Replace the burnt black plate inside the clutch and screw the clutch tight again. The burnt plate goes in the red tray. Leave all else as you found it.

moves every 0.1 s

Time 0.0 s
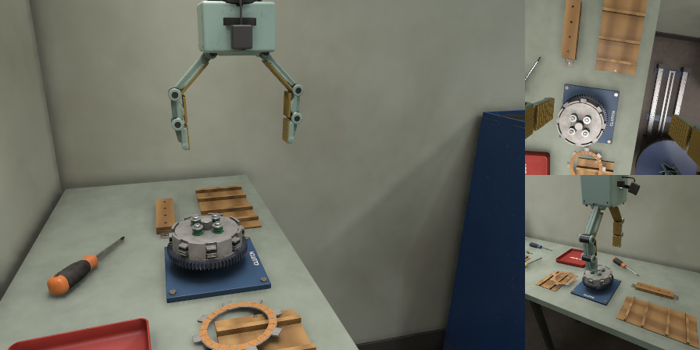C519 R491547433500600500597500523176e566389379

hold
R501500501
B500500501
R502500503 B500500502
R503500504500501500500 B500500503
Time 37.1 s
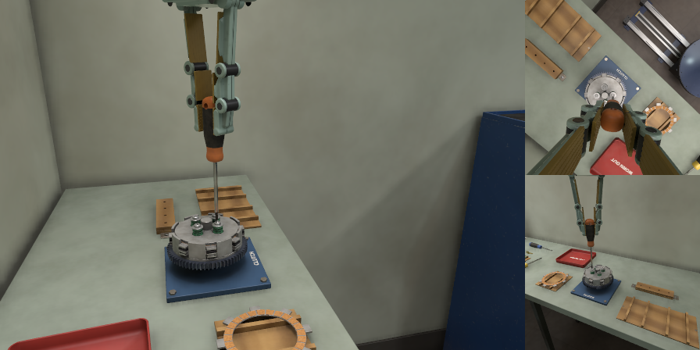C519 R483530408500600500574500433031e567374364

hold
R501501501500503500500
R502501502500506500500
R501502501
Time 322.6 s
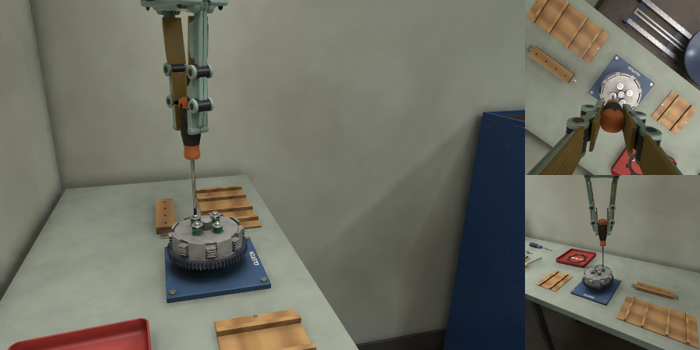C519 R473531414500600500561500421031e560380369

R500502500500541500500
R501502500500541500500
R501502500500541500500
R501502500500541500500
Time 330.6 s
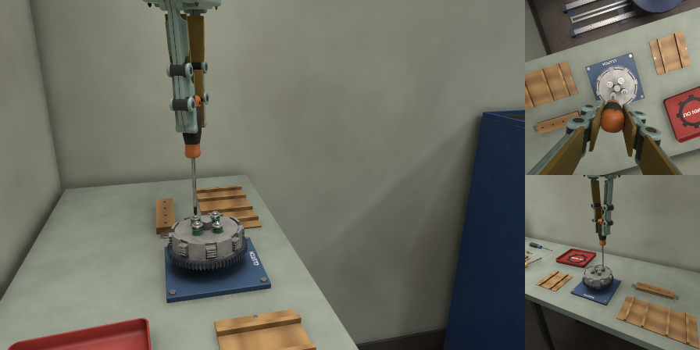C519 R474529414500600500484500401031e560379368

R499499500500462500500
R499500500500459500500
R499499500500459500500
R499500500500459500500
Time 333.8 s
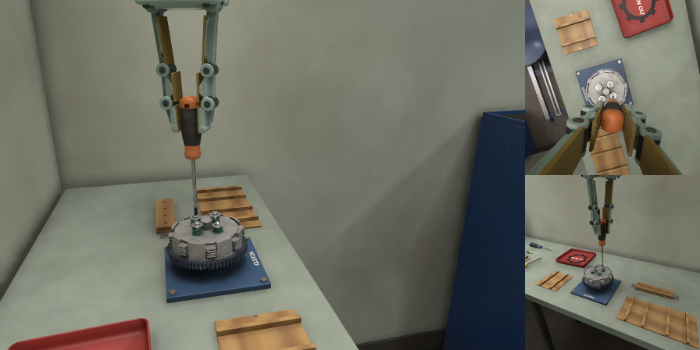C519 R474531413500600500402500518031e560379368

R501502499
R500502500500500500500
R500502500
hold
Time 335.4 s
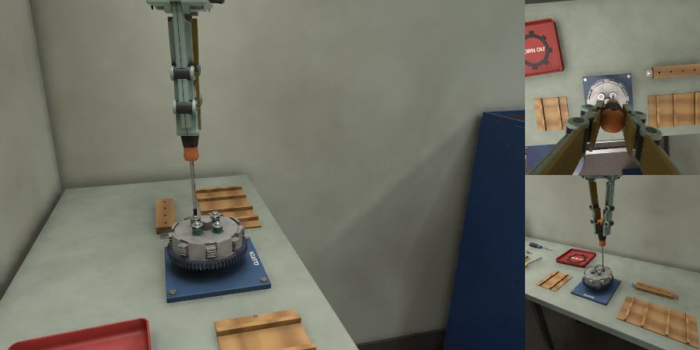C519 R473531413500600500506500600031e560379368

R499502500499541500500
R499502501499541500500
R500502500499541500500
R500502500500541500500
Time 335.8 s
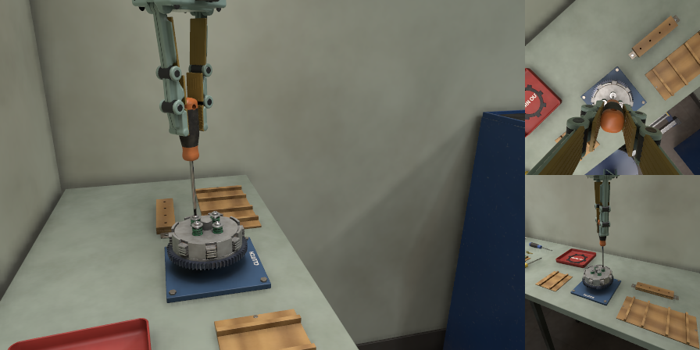C519 R473531413500600500562500578031e559380368

R500502501500541500500
R500502501499541500500
R501502501499541501500
R500502500500541500500
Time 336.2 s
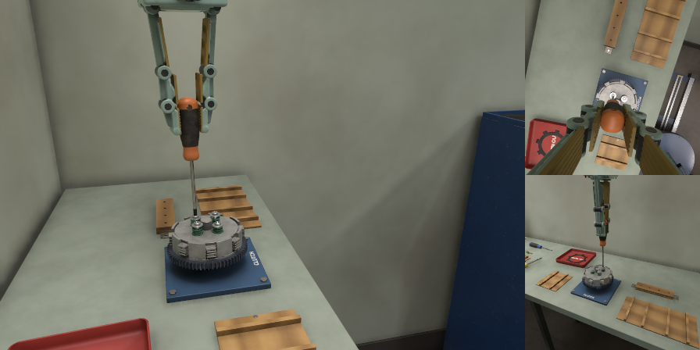C519 R473531414500600500596500529031e559380369

R500502500500541500500
R500502501500541500500
R501502501499541501500
R500502501499541500500
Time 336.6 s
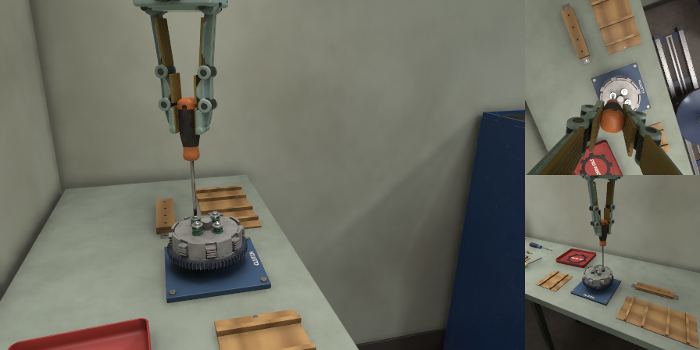C519 R473531414500600500595500468031e559380369

R500502500500541500500
R501502500500541500500
R501502500500541500500
R501502500500541500500
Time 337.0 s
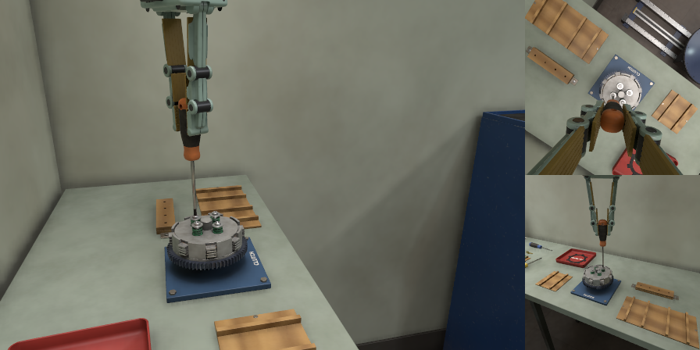C519 R473531414500600500560500420031e559380369

R501502500500541500500
R501502500500541500500
R501502500500541500500
R501502499500541500500
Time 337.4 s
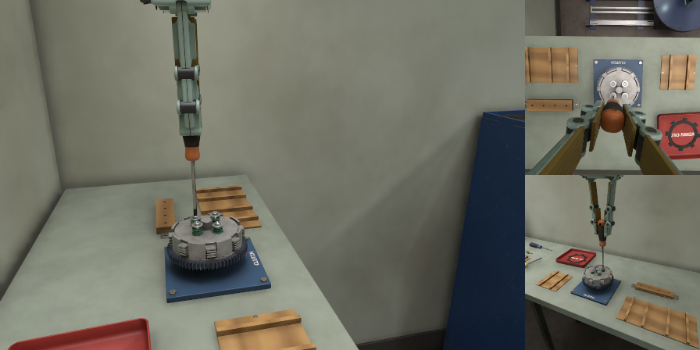C519 R473531414500600500503500400031e560380369

R501500499500530500500
R500496500500511500500
R499494501500490499500
R499495500500472499500
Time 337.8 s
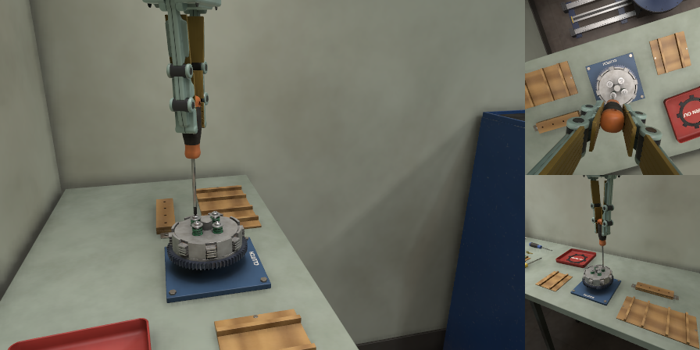C519 R474530414500600500484500401031e560379368

R499499500500462500500
R499500500500459500500
R500499501500459500500
R499500500500459500500
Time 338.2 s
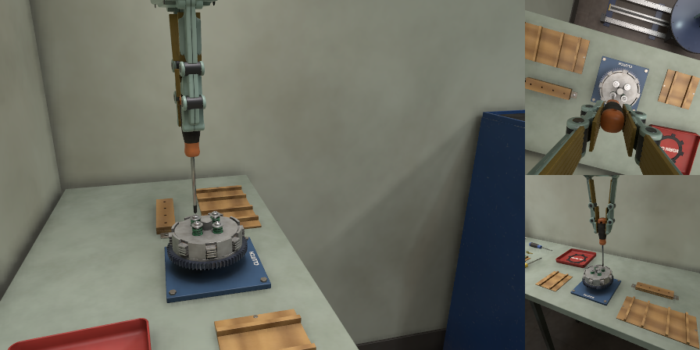C519 R473529414500600500543500410031e560379368

R499500500500459500500
R499500500500459500500
R499500500500459500500
R499499499500459500500
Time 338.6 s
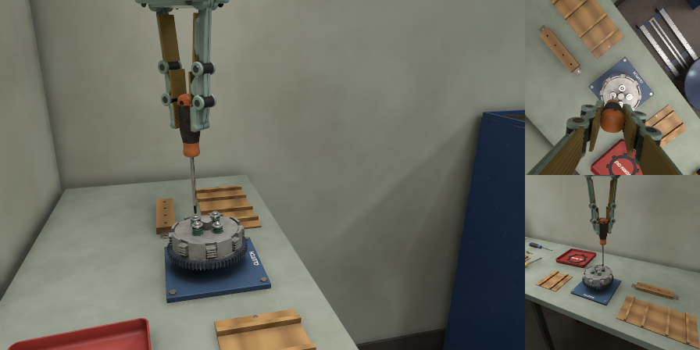C519 R473530414500600500587500452031e560379368

R499499499500459500500
R500500499500459500500
R500500499500459500500
R500500499500459500500
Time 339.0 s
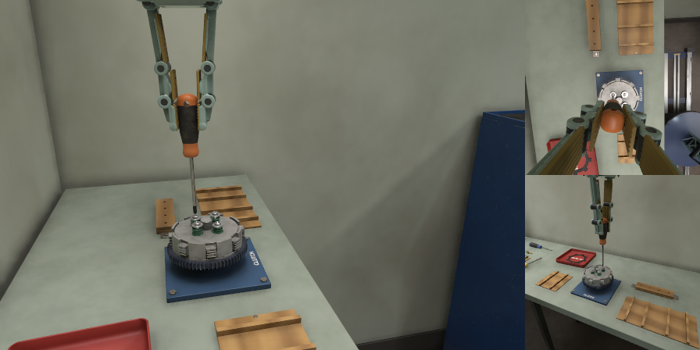C519 R473530414500600500599500512031e560379368

R500499499500459500500
R500500500500459500500
R500500499500459500500
R500500499500459500500
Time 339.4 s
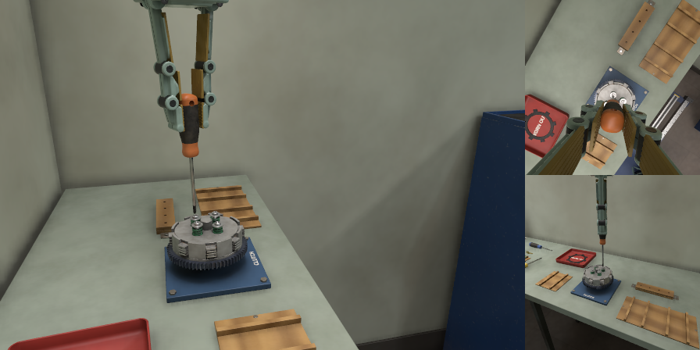C519 R473530413500600500574500568031e560379368

R501500499500459500500
R501500500500458500500
R501500500500458500500
R501499499500459500500
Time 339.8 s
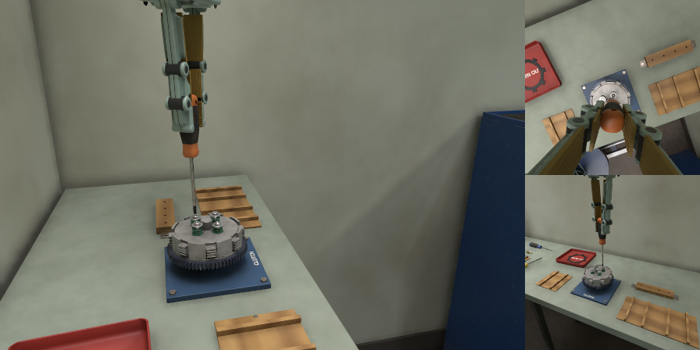C519 R473530413500600500519500598031e560379368

R501499499500459500500
R501500500500459500500
R501500500500459500500
R501500500500459500500
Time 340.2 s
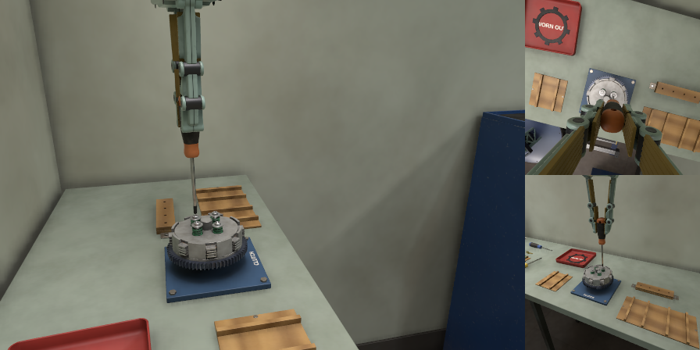C519 R473529413500600499459501591031e560379368

R501500500501459500500
R500500501501459500500
R501500500500459500500
R501500500500459500500
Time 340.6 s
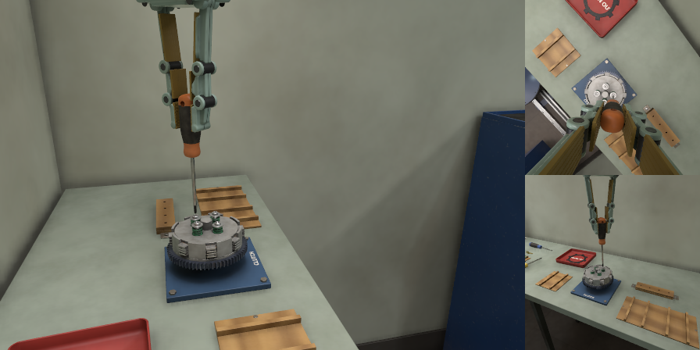C519 R474529413500600500413500550031e560379368

R501501501500466500500
R500503501500480500500
R500505500500492500500
R500505500500498500500
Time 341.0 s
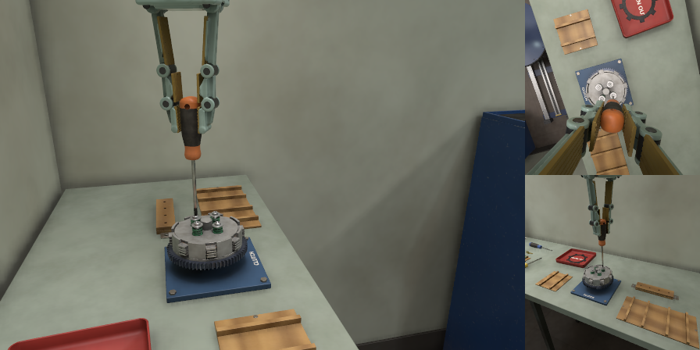C519 R474531413500600500402500518031e560379368

hold
R500502500
hold
hold
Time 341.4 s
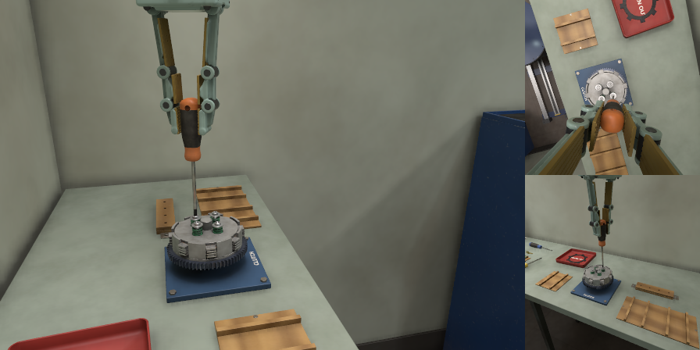C519 R474531413500600500401500517031e560379368

R500502500500517500500
R500502499500534500500
R499502499500541500500
R499502500499541499500
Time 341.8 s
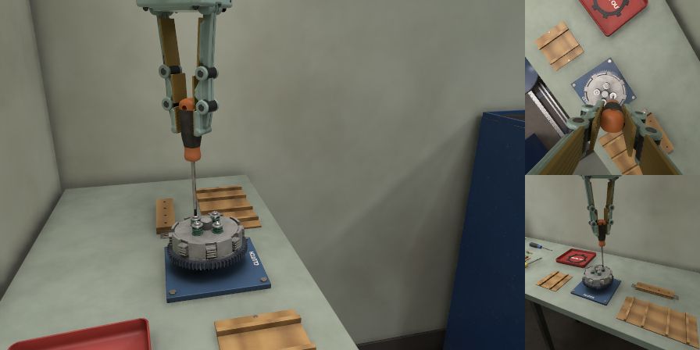C519 R474531413499600501416499554031e560379368

R499502500499541499500
R500502500499541500500
R500502499500541500500
R499502500500541500500
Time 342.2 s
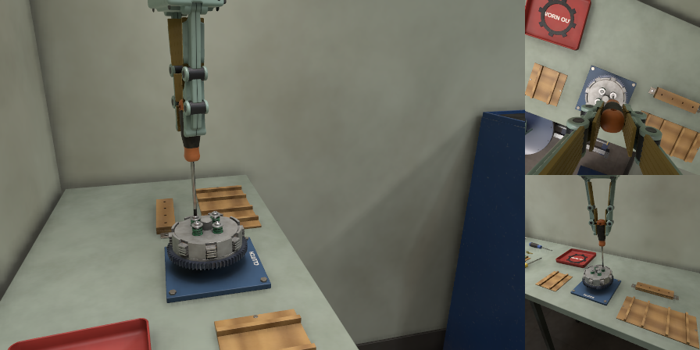C519 R473531413499600500461499592031e560379368

R498502500499541499500
R499502501499541500500
R500502500499541500500
R500502500500541500500
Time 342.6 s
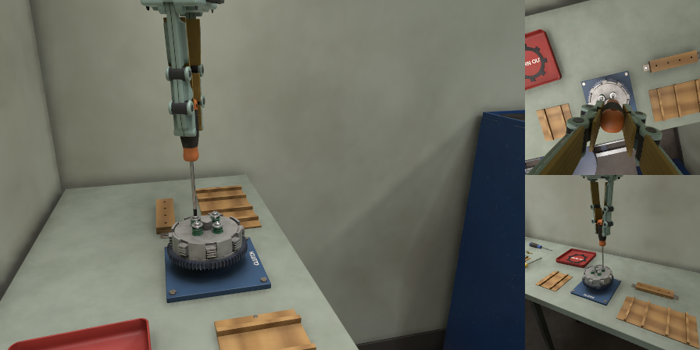C519 R473531413500600500521500598031e559380368

R500502500500541500500
R500502500500542500500
R500502501499541500500
R500502501499541500500
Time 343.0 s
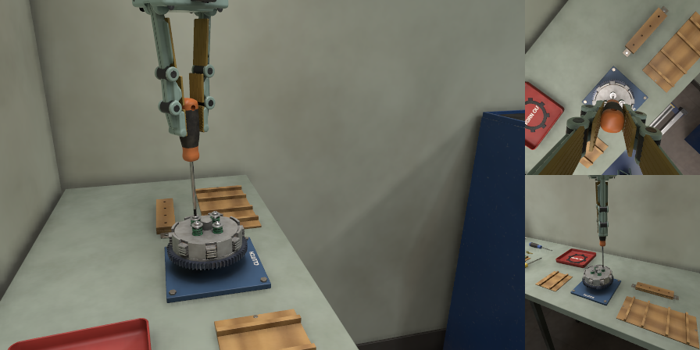C519 R473531413500600500573500568031e559380368

R500502501499541500500
R501502500500541500500
R500502500500541500500
R500502500500541500500
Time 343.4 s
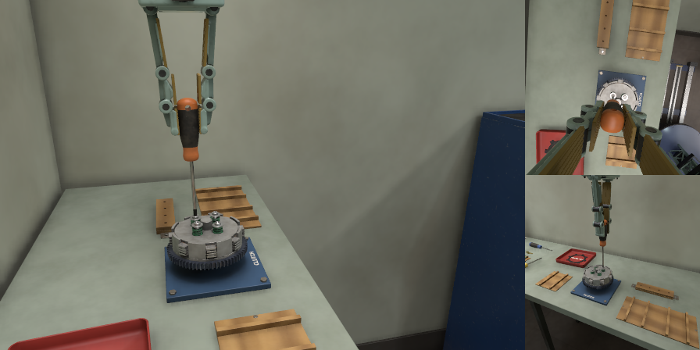C519 R473531414500600501599500514031e559380368

R501502501499541500500
R501502501499542500500
R501502501500541501500
R501502500500541500500
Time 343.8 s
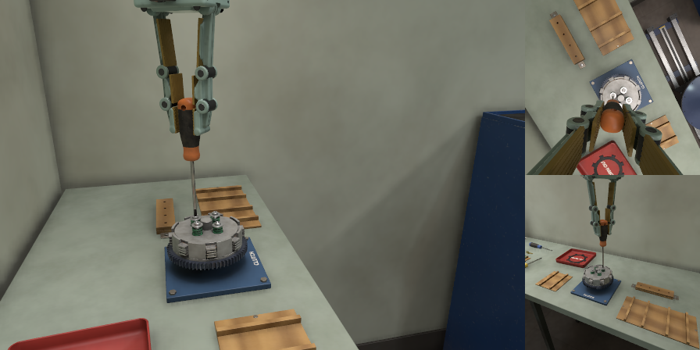C519 R473531414500600500589500455031e559380369

R500502500500541500500
R501502500500541500500
R501502500500541500500
R501502500500541500500
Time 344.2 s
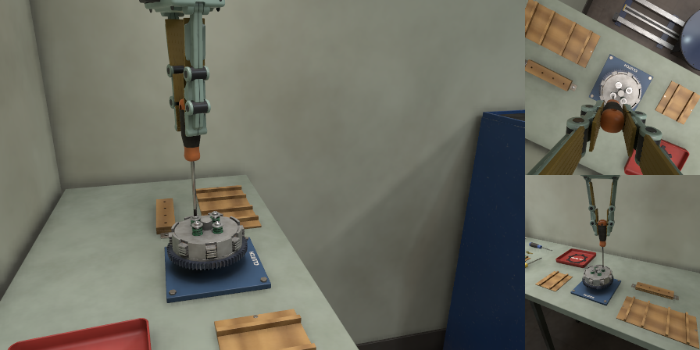C519 R473531414500600500547500412031e559380369

R501502500500541500500
R501502500500541500500
R501502500500541500500
R500500500500531500500
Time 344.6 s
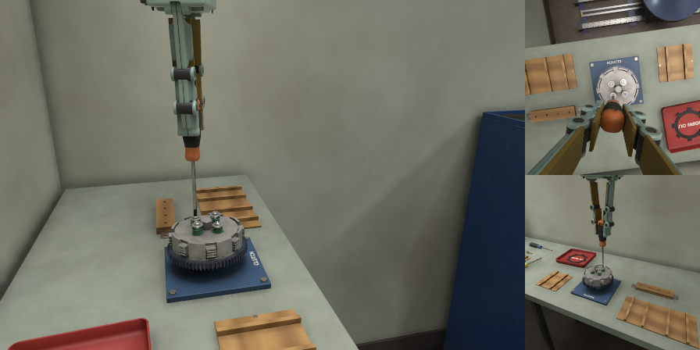C519 R473531414500600500488500401031e560380369

R501496499500512500500
R500494500500490500500
R500495500500472500500
R499499500500462500500
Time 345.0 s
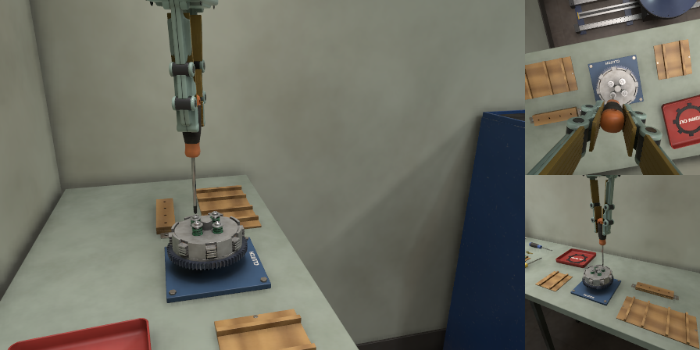C519 R474530414500600500498500400031e560379368

R499500500500459500500
R499499500500459500500
R499500500500459500500
R499500500500459500500
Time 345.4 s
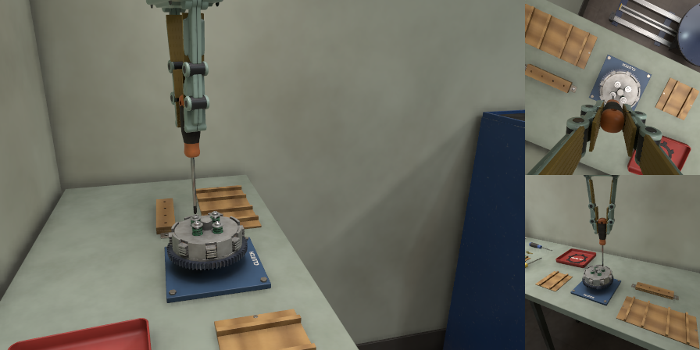C519 R473530414500600500556500417031e560379368

R499500500500459500500
R499499500500459500500
R499499500500459500500
R499500500500459500500
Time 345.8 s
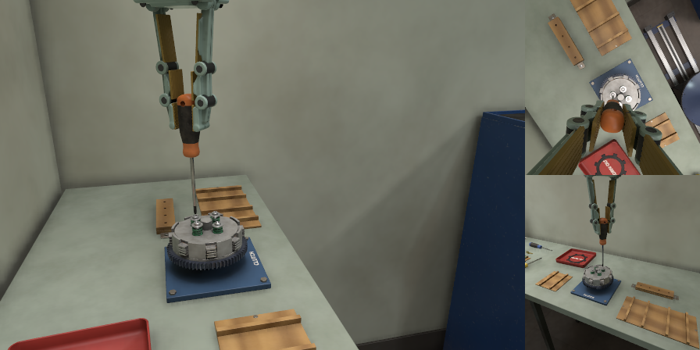C519 R473530414500600500594500466031e560380368

R499500499500459500500
R500500499500459500500
R500499499500459500500
R500500499500459501500
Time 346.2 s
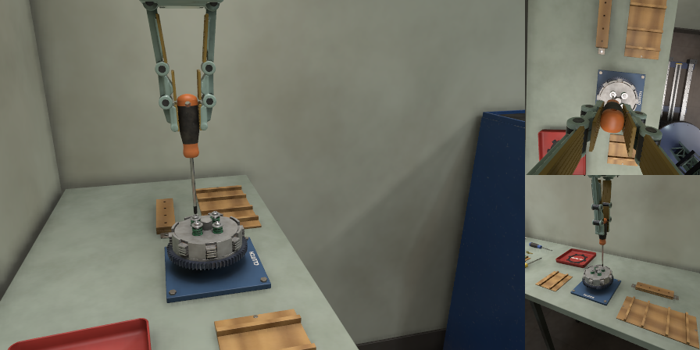C519 R473530414500600500596500527031e560380368

R500500499500459500500
R500500499500459500500
R500500499500459500500
R501500500500458500500
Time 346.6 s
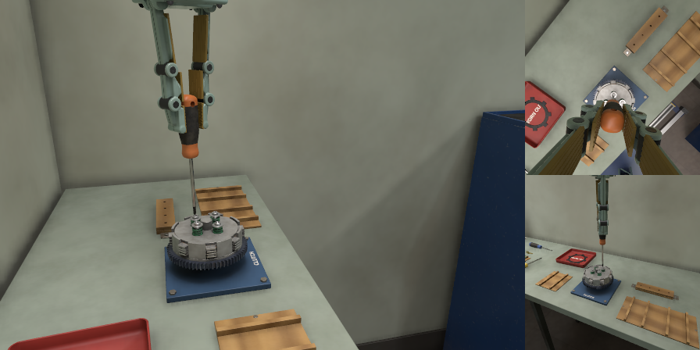C519 R473530413500600500562500578031e560379368

R501499500500459500500
R501499499500459500500
R501500499500459500500
R501500500501459500500
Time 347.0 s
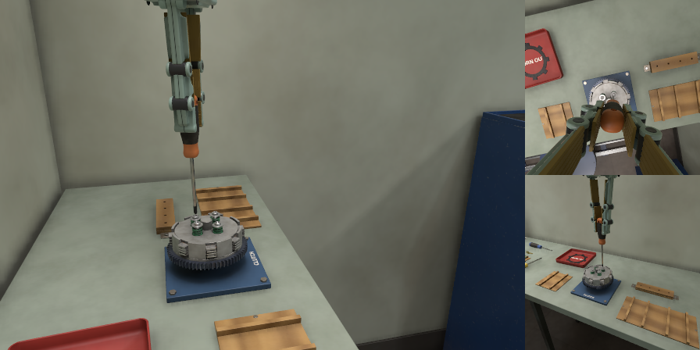C519 R473530413500600500504500600031e560379368

R501500500500459500500
R501499499500459500500
R501500500500459500500
R501500500500459500500
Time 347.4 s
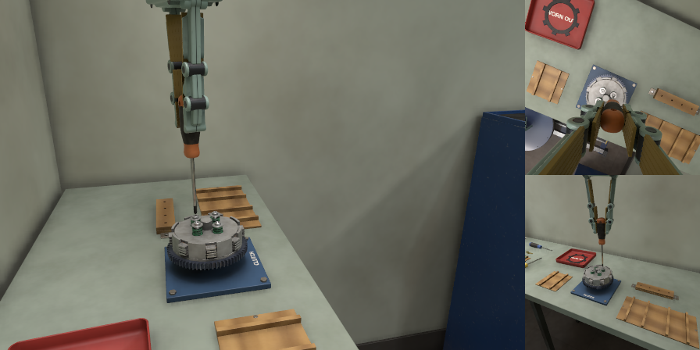C519 R473530413500600500445500584031e560379368

R501500501500459500500
R501500501500458500500
R500500500500459500500
R500501500500467500500
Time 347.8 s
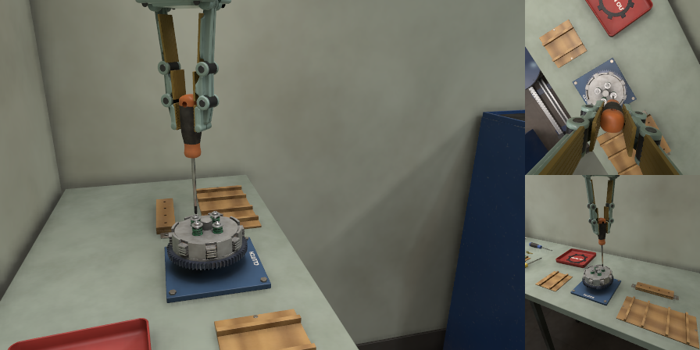C519 R474530413500600500406500535031e560379368

R500503500500480500500
R500505500500491500500
R500505500
R501503500
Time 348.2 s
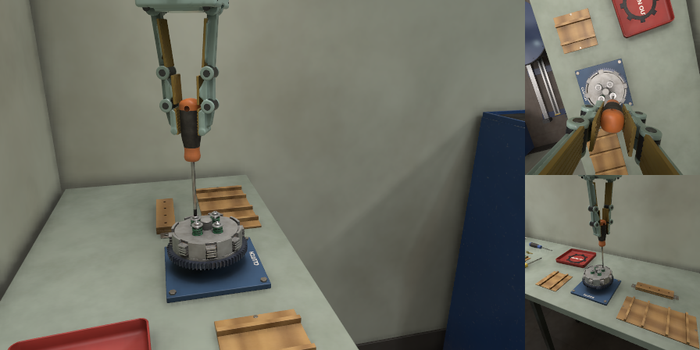C519 R474531413500600500401500517031e560379368

hold
hold
hold
hold
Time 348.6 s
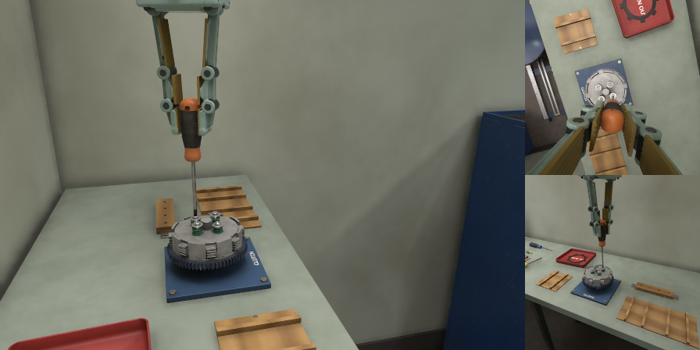C519 R474531413500600500401500517031e560379368

R500502500500517499500
R500503499500533499500
R499503499500539499500
R500503500499540500500
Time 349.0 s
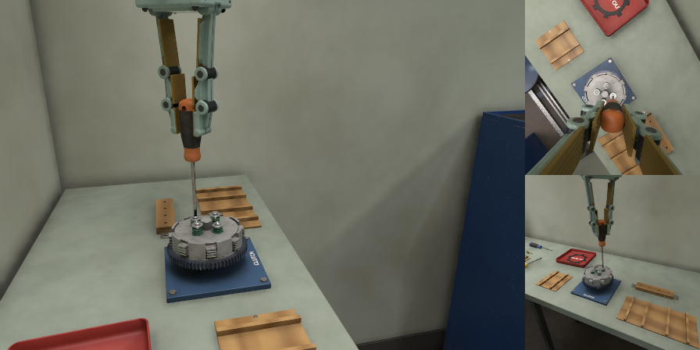C519 R473531413500600501415499553031e560379368

R499503500499540500500
R499503500499540500500
R499503499500541499500
R499503500500540499500
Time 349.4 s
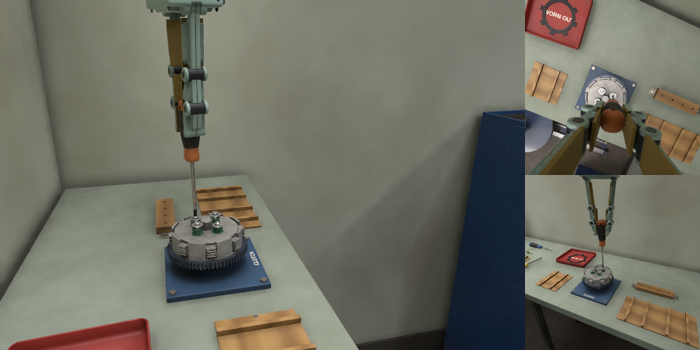C519 R473531413500600501460499591031e559380368

R500503500499540500500
R500503501499540500500
R500503500499540500500
R499503500499541500500
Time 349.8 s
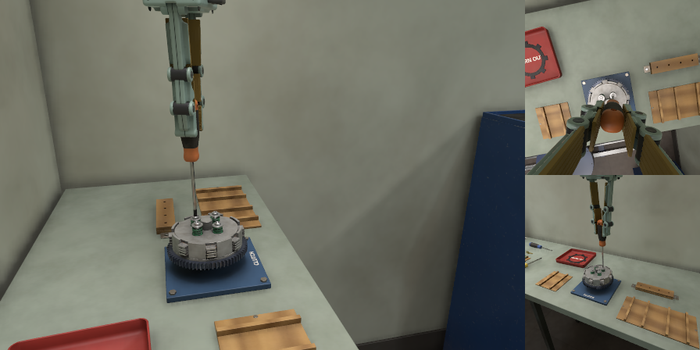C519 R473531413500600500518500598031e559380368

R499503500499541500500
R499503500499540500500
R500503500499540500500
R500503501499540500500
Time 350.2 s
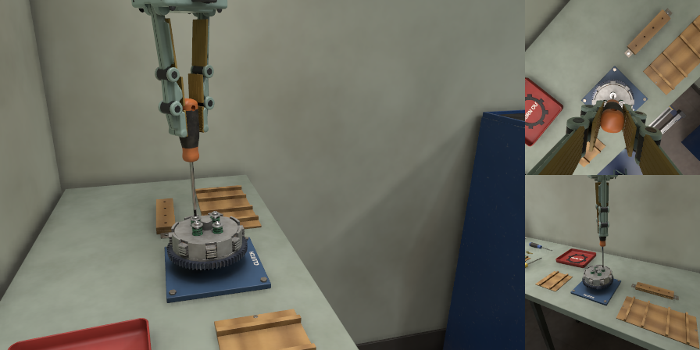C519 R473531413500600501570500571031e559380368

R500503501499540500500
R500503501499540500500
R501503500500540500500
R501503500500540500500
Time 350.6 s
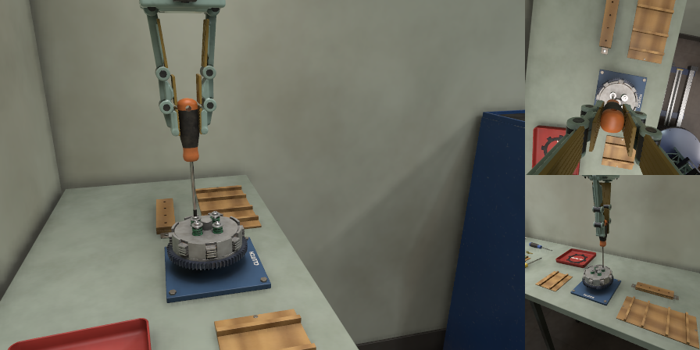C519 R473531414500600500598500520031e559380369

R500503500500540500500
R500503501499540500500
R501503501499541500500
R501503500500538501500
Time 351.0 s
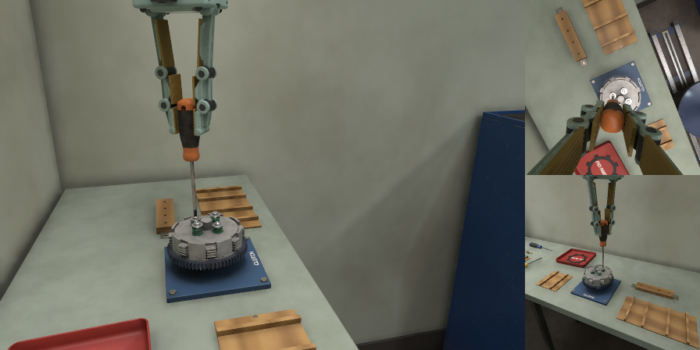C519 R473531414500600500592500461031e559380369

R501503500500524500500
R500503500
hold
hold
